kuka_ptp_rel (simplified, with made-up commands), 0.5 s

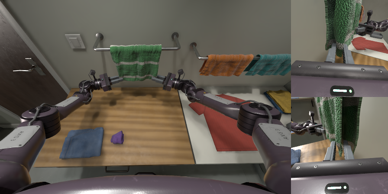R joints 59 29 -95 50 25 47 -101, 681 -54 1042, 38 93 0, 93 -38 0, 19. L joints 56 26 -95 27 43 65 -83, 686 158 1030, 37 -93 0, -93 -37 1, 16. Torso joints 849. Base. Head 0 52. Camera 133 0 1552, 61 0 -79, 0 -100 0

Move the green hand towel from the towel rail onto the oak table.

R: PTP_REL {A1 0.06, A2 -0.69, A3 0.38, A4 -1.50, A5 -0.25, A6 0.83, A7 0.29}
R: GRIP(4.9)
L: PTP_REL {A1 -0.25, A2 -1.40, A3 1.93, A4 -2.52, A5 -1.73, A6 1.97, A7 -1.13}
L: GRIP(8.4)
